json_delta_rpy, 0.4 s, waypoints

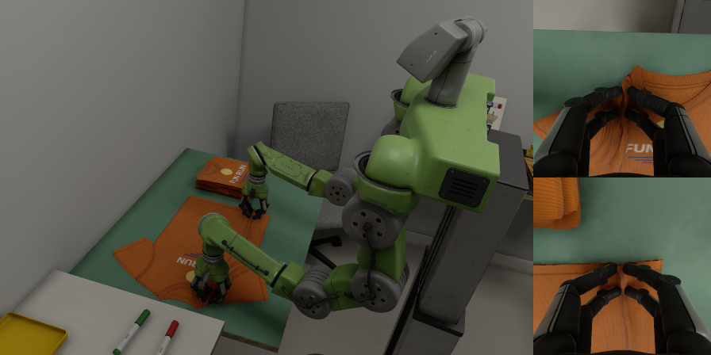R 519 -260 14, 0 0 -100, -99 -13 0, 6, tips 18 -13 144, 18 9 143, -18 10 143, -18 -9 143. L 461 152 15, 0 0 -100, 99 14 0, 6, tips 18 13 144, 18 -8 143, -18 -11 143, -18 11 143. Base. Camera 59 921 1001, 28 -79 -54, -91 -40 10

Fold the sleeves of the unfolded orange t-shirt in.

{"right": {"position": {"x": 0.7, "y": 0.0, "z": -0.8}, "rotation": {"roll": 0.0, "pitch": -0.1, "yaw": -0.1}, "grip": 0.27, "thumb": {"thumb_x": 0.0, "thumb_y": -13.0, "thumb_z": 2.9}, "index": {"index_x": 0.0, "index_y": 15.8, "index_z": 3.9}, "middle": {"middle_x": 0.0, "middle_y": 13.9, "middle_z": 3.7}, "ring": {"ring_x": 0.0, "ring_y": -15.2, "ring_z": 3.8}}, "left": {"position": {"x": 0.7, "y": 0.0, "z": -0.7}, "rotation": {"roll": 0.0, "pitch": -0.2, "yaw": -0.5}, "grip": 0.25, "thumb": {"thumb_x": 0.0, "thumb_y": 11.8, "thumb_z": 3.4}, "index": {"index_x": 0.0, "index_y": -14.8, "index_z": 3.3}, "middle": {"middle_x": 0.0, "middle_y": -14.0, "middle_z": 4.0}, "ring": {"ring_x": 0.0, "ring_y": 15.4, "ring_z": 3.7}}}
